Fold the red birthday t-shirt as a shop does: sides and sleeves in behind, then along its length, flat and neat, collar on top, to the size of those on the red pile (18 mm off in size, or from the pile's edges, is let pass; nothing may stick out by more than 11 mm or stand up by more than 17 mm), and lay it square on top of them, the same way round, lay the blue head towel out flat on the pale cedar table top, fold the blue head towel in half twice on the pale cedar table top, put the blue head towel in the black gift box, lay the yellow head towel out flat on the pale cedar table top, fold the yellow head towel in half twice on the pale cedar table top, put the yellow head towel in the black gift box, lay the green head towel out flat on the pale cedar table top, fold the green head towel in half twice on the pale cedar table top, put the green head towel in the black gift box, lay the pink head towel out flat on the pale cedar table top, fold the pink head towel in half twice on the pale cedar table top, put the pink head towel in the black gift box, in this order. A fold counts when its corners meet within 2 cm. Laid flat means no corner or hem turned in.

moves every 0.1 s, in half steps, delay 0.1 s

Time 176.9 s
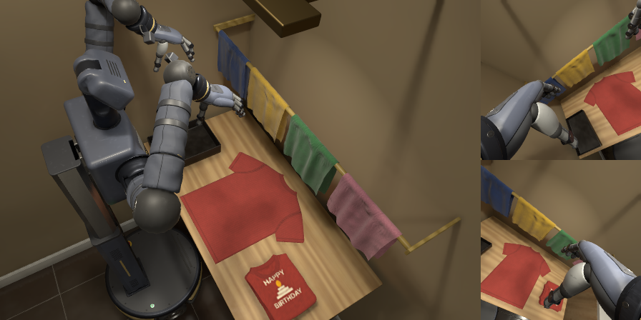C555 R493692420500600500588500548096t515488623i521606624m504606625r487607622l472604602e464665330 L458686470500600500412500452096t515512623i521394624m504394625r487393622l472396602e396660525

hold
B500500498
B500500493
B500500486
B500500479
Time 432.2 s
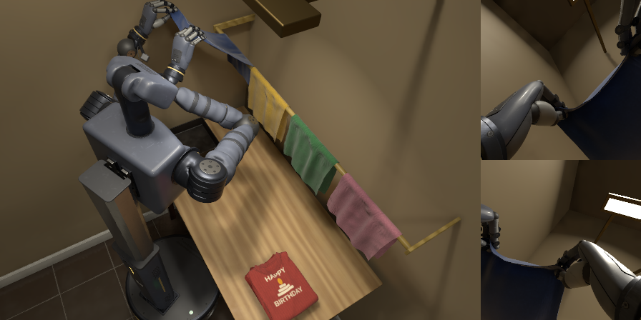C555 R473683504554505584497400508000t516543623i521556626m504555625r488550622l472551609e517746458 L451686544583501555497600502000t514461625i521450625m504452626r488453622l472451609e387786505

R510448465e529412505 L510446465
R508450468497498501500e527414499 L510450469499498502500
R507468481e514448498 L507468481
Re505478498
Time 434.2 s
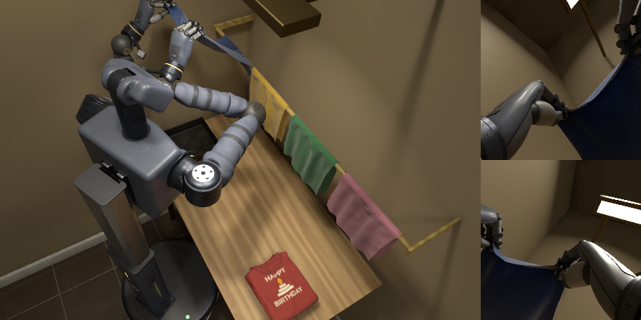C555 R469673490552509585498401511000t516543623i521556626m504555625r488550622l472551609e516726449 L447676529582504557495600501000t514461625i521450625m504452626r488453622l472451609e391776507

B465500500
B480500500
hold
hold
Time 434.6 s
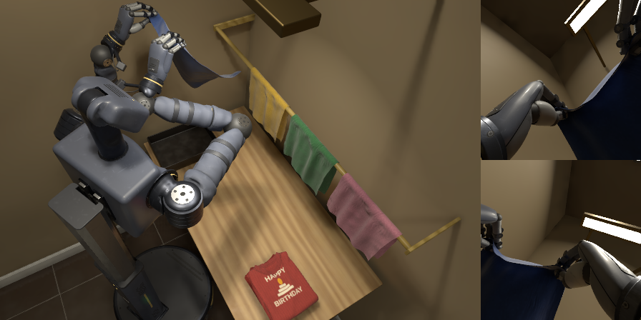C555 R459671477552507585497401510000t516543623i521556626m504555625r488550622l472551609e510726441 L438674517582502557496600502000t514461625i521450625m504452626r488453622l472451609e386776499

hold
hold
hold
hold
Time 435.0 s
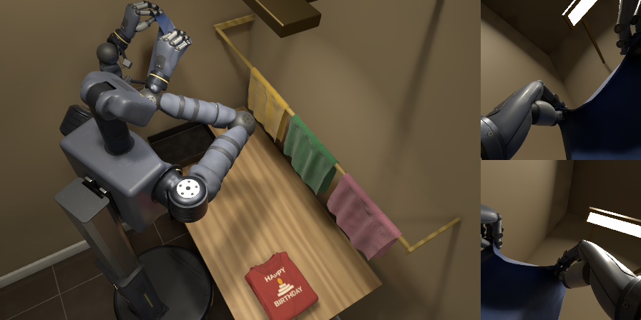C555 R462672480552508585498401511000t516543623i521556626m504555625r488550622l472551609e511726441 L440675520582503557495600501000t514461625i521450625m504452626r488453622l472451609e386776499

hold
hold
hold
hold
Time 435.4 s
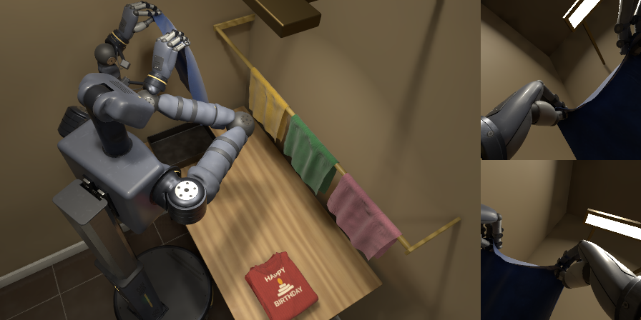C555 R462672481552508585498401511000t516543623i521556626m504555625r488550622l472551609e510726441 L441675520582503557495600501000t514461625i521450625m504452626r488453622l472451609e386776499

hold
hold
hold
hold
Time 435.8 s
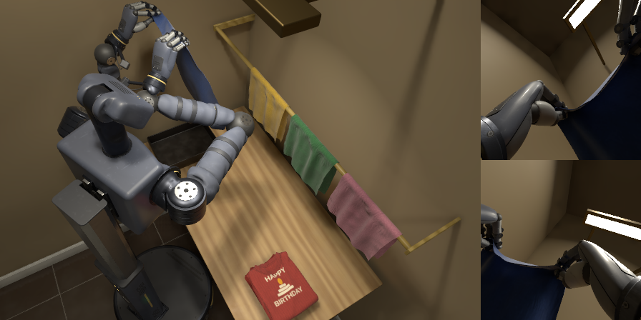C555 R462672480552508585498401511000t516543623i521556626m504555625r488550622l472551609e511726441 L440675519582503557495600501000t514461625i521450625m504452626r488453622l472451609e386776499

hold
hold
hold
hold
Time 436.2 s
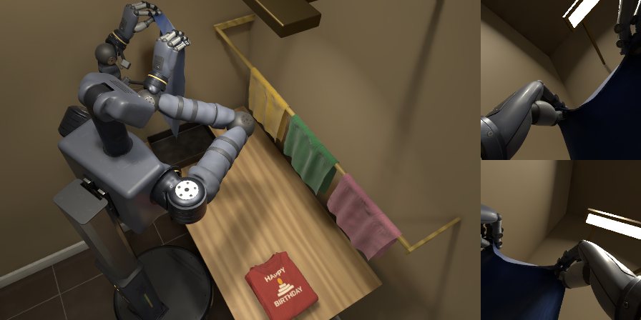C555 R462672480552508585498401511000t516543623i521556626m504555625r488550622l472551609e510726441 L440675520582503557495600501000t514461625i521450625m504452626r488453622l472451609e386776499

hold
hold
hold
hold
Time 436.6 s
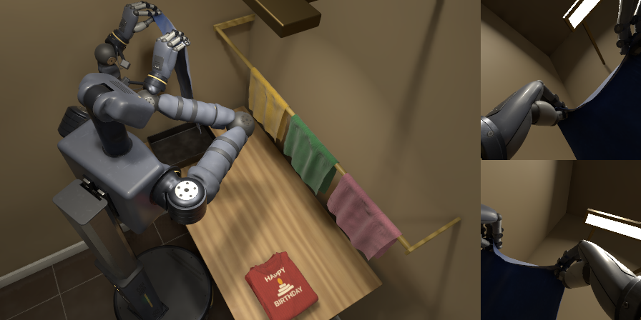C555 R462672480552508585498401511000t516543623i521556626m504555625r488550622l472551609e510726441 L440675520582503557495600501000t514461625i521450625m504452626r488453622l472451609e386776499

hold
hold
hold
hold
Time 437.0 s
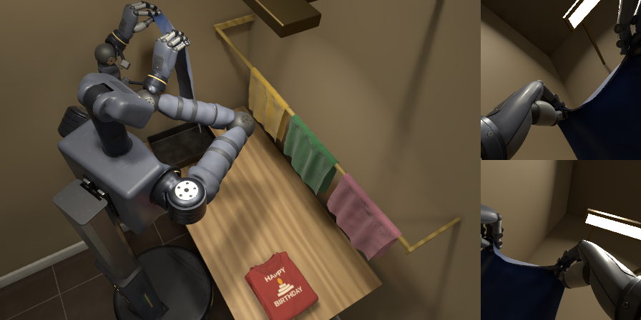C555 R462672480552508585498401511000t516543623i521556626m504555625r488550622l472551609e510726441 L440675520582503557495600501000t514461625i521450625m504452626r488453622l472451609e386776499

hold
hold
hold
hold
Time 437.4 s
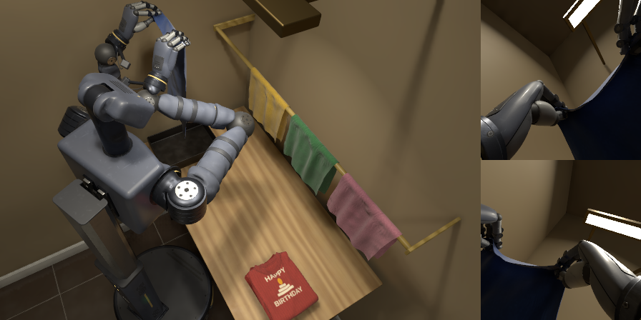C555 R462672480552508585498401511000t516543623i521556626m504555625r488550622l472551609e510726441 L440675520582503557495600501000t514461625i521450625m504452626r488453622l472451609e386776499

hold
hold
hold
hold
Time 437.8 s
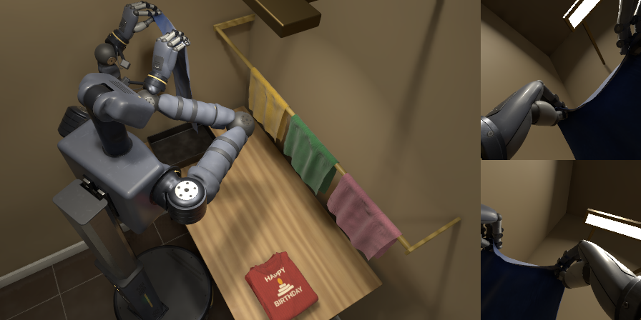C555 R462672480552508585498401511000t516543623i521556626m504555625r488550622l472551609e510726441 L440675520582503557495600501000t514461625i521450625m504452626r488453622l472451609e386776499

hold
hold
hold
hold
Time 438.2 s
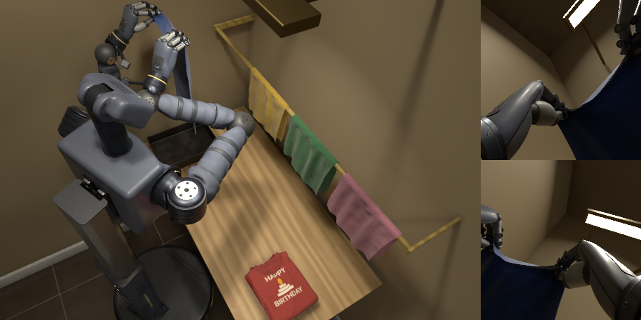C555 R462672480552508585498401511000t516543623i521556626m504555625r488550622l472551609e510726441 L440675520582503557495600501000t514461625i521450625m504452626r488453622l472451609e386776499

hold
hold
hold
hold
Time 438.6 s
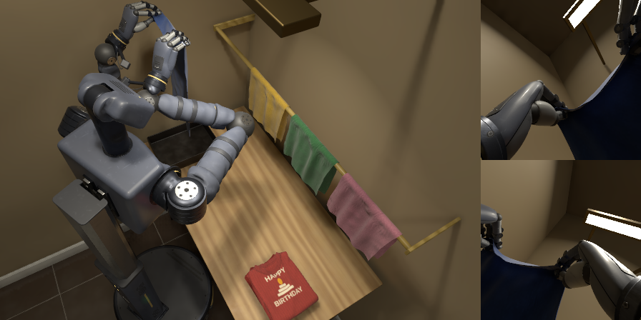C555 R462672480552508585498401511000t516543623i521556626m504555625r488550622l472551609e510726441 L440675520582503557495600501000t514461625i521450625m504452626r488453622l472451609e386776499

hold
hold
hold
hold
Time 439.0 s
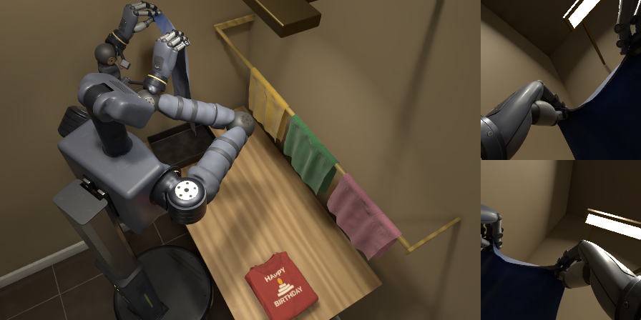C555 R462672480552508585498401511000t516543623i521556626m504555625r488550622l472551609e510726441 L440675520582503557495600501000t514461625i521450625m504452626r488453622l472451609e386776499

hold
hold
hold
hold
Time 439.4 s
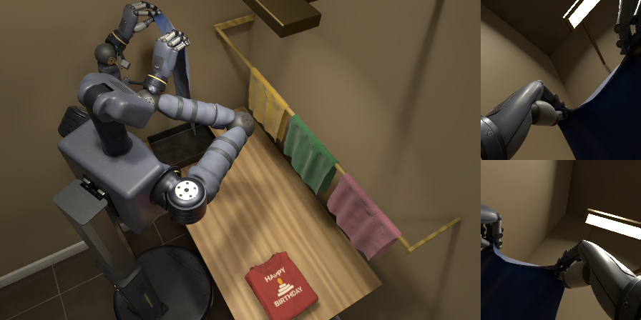C555 R462672480552508585498401511000t516543623i521556626m504555625r488550622l472551609e510726441 L440675520582503557495600501000t514461625i521450625m504452626r488453622l472451609e386776499

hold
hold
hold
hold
